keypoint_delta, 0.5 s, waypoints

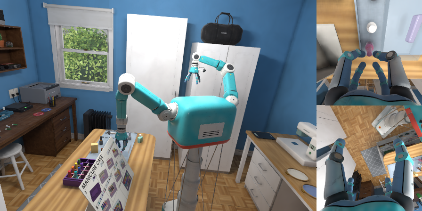R 331 300 1601, 0 100 0, -93 0 -36, 126, tips 0 -73 123, 72 0 123, 0 72 123, -72 0 123. L -203 713 1104, -1 100 -1, -65 0 76, 28, tips 0 20 123, 21 0 123, 0 -21 124, -20 0 123. Base. Camera 824, 3 33 95, 100 -8 0

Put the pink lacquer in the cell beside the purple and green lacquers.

R500500500 L500534500497500503503500497i501500500m500500500r499500500 B500500500
